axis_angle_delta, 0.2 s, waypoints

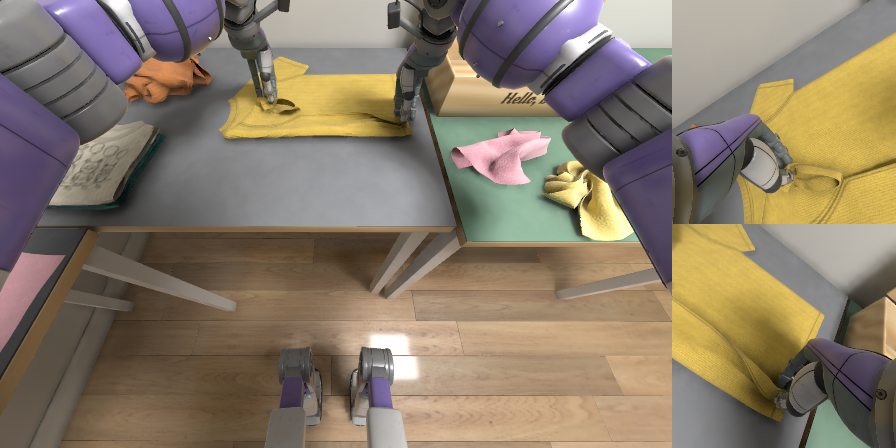R 640 -150 28, -41 0 -91, 91 1 -41, 7, tips 15 37 123, 21 58 126, 4 61 125, -14 64 123. L 707 154 33, -31 -4 -95, -94 -14 31, 8, tips 15 -37 124, 21 -59 126, 4 -62 126, -13 -61 123. Base. Head 0 62. Camera 188 0 361, 47 0 -88, 0 -100 0

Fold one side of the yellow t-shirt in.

right position: 0.3 -0.1 0.0; rotation: 0.02 -1.00 0.00 2.7; gripper: 3.8; thumb: 0.0 -1.7 0.1; index: 0.0 1.4 0.0; middle: 0.0 1.2 0.0; ring: 0.0 0.6 0.0
left position: 0.4 0.0 -0.1; rotation: 0.10 -0.99 -0.01 2.0; gripper: 4.0; thumb: 0.0 1.7 0.1; index: -0.1 -1.5 0.0; middle: 0.0 -1.1 0.0; ring: 0.1 -1.0 -0.1
base: 0.0 0.0 0.0
